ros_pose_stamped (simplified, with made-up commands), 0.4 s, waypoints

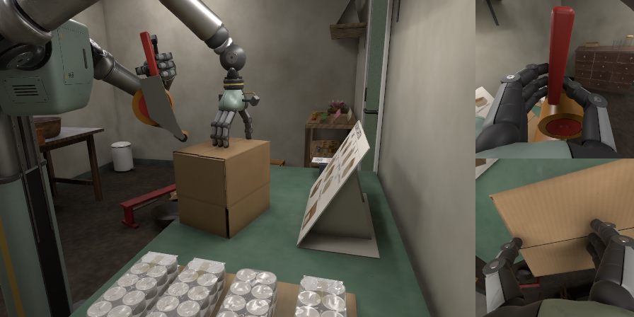R 603 -88 239, -1 -1 -100, -72 -70 1, 110, tips 0 -65 144, 23 63 146, 0 63 147, -23 63 147. L 384 -114 452, 3 -100 -1, -98 -3 -17, 16, tips 0 18 145, 23 -15 146, 0 -16 146, -23 -16 146. Base. Camera 537 -1023 427, 7 96 -26, 100 -8 -3
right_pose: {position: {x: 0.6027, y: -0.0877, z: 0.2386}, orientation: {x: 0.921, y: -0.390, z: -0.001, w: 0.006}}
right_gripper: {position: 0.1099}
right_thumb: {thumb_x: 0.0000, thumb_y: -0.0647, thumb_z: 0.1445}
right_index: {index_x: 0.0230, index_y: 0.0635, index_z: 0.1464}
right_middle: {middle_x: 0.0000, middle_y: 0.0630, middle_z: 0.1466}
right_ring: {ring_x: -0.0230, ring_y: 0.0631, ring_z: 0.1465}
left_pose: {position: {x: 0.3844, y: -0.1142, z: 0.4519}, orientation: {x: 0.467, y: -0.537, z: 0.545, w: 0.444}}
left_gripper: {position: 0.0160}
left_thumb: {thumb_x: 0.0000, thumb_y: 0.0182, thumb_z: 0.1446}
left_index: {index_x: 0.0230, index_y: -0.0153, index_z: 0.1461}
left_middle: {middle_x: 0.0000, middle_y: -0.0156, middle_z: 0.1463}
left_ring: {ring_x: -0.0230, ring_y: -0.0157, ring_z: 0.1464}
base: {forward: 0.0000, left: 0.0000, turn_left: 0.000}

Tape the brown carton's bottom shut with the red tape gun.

right_pose: {position: {x: 0.6013, y: -0.0901, z: 0.2329}, orientation: {x: 0.921, y: -0.390, z: 0.001, w: 0.001}}
right_gripper: {position: 0.1104}
right_thumb: {thumb_x: 0.0000, thumb_y: -0.0642, thumb_z: 0.1445}
right_index: {index_x: 0.0230, index_y: 0.0625, index_z: 0.1475}
right_middle: {middle_x: 0.0000, middle_y: 0.0645, middle_z: 0.1467}
right_ring: {ring_x: -0.0230, ring_y: 0.0632, ring_z: 0.1466}
left_pose: {position: {x: 0.3876, y: -0.2149, z: 0.4501}, orientation: {x: 0.555, y: -0.441, z: 0.598, w: 0.374}}
left_gripper: {position: 0.0012}
left_thumb: {thumb_x: 0.0000, thumb_y: -0.0061, thumb_z: 0.1334}
left_index: {index_x: 0.0230, index_y: 0.0004, index_z: 0.1396}
left_middle: {middle_x: 0.0000, middle_y: -0.0018, middle_z: 0.1405}
left_ring: {ring_x: -0.0230, ring_y: -0.0036, ring_z: 0.1420}
